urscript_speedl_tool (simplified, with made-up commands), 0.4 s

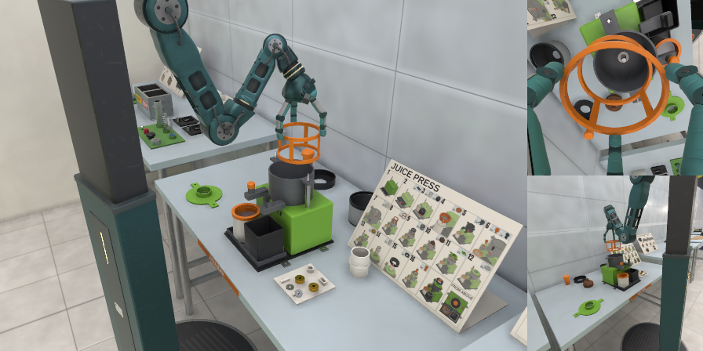R 91 490 1223, 0 100 0, -93 0 36, 123, tips 0 -72 154, 60 35 153, -60 35 153. Base. Camera 860, -1 46 89, 100 2 0

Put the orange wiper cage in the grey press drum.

speedl(in_tool([0.002, -0.003, -0.002, 0.00, 0.00, 0.00]), a=5)
rq_move(68)
set_thumb([0.000, 0.000, 0.000])
set_index([0.000, 0.000, 0.000])
set_middle([0.000, 0.000, 0.000])
set_base([-0.070, -0.001, 0.096])
